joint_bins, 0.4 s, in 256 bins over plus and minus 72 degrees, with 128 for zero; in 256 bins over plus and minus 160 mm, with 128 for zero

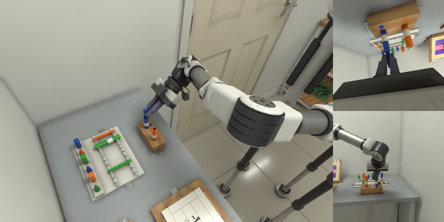R joints 28 109 108 107 122 93 59, 502 -526 128, 74 -23 -63, 30 96 0, 9. Torso joints 608. Base. Camera 865 -164 739, -51 -39 -76, -65 76 5

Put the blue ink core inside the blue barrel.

129 128 129 128 129 128 127 65 128 128 128 128
